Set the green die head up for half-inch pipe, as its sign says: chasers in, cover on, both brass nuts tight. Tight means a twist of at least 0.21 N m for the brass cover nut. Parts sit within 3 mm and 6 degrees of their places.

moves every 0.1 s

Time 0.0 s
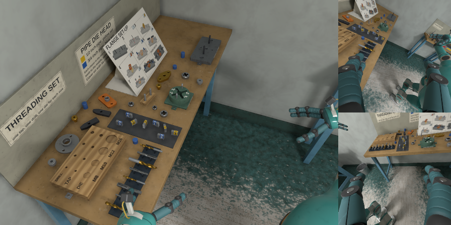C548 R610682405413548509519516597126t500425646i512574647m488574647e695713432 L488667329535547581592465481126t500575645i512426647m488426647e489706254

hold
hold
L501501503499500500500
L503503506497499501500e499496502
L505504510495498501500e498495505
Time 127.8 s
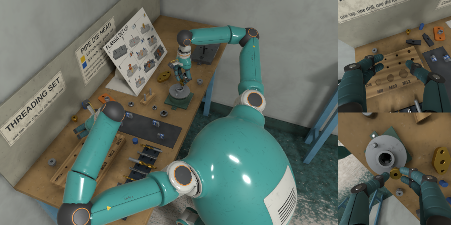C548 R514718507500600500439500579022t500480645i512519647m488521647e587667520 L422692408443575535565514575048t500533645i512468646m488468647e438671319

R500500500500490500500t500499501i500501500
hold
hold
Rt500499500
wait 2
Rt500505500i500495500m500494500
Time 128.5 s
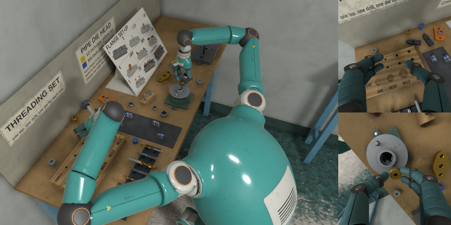C548 R514718507500600500436500577025t500479646i512520647m488521647e587667520 L422692408443575535565514575048t500533645i512468646m488468647e437671319

hold
Rt500505500i500495500m500494499
Rt500501500i500495500m500499499
Rt500506498i500496499m500493498
hold
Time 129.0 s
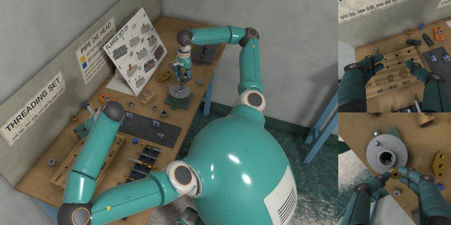C548 R513718507500600500436500577017t500483646i512515647m488518647e587667520 L422692408443575535565514575048t500533645i512468646m488468647e437671319

Rt500506498m500493498
Rt500505498i500496498m500494498
Rm500494498
Rt500504499i500495498m500493498
Rt500504499
Rt500505498i500494498m500492498
R500501500
R500502500t500506497i500493497m500491497
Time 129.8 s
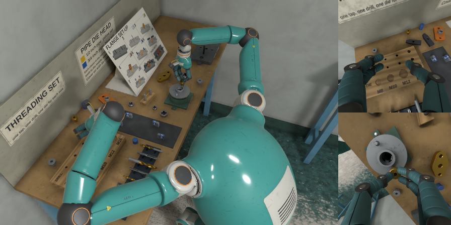C548 R513718507500600500436500577009t500488644i512514646m488515647e587667520 L422692408443575535565514575048t500533645i512468646m488468647e437671319

R500505500t500507497i500492497m500491497e502498499
R501508500500501500500t500508496m500490496
R501511500500502500500t500509496i500491497
R500513500500505499500t500510496m500489496
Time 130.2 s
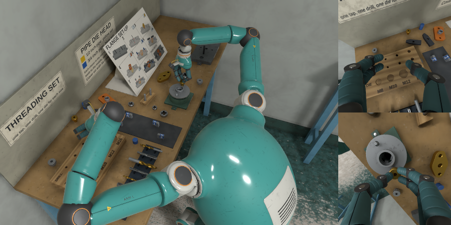C548 R513718507499600500437499578009t500488643i512513646m488515646e587666519 L422691408443575535565514575048t500533645i512468646m488468647e437671319

R500514500499511499500t500511496i500490496m500488496
R500515500499517499500i500489496m500487496
R500515500499521499500t500512495m500487495
R500515500499522499500t500513495i500488495m500486495
